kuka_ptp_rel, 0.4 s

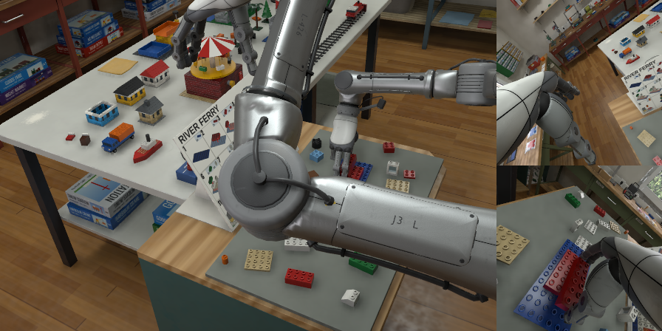R joints 31 53 -27 63 95 -84 -93, 580 -498 55, -1 -6 -100, -1 100 -6, 89, tips 10 -3 133, 26 103 135, 7 102 135, -11 47 60. L joints 88 25 -38 95 52 -116 67, 676 -5 598, 0 0 -100, -100 0 0, 104, tips 9 10 133, 25 -112 135, 6 -113 135, -11 -113 131. Torso joints 914. Base. Camera 293 661 957, 37 -71 -60, -90 -42 -6

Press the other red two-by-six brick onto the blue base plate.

R: PTP_REL {A1 0.84, A2 -0.95, A3 0.21, A4 0.07, A5 0.85, A6 -1.24, A7 -1.07}
R: GRIP(74.8)
R: SET_middle({middle_x 0.7, middle_y -1.0, middle_z 0.5})
L: PTP_REL {A1 -0.07, A2 0.03, A3 0.02, A4 0.13, A5 -0.01, A6 -0.03, A7 0.05}
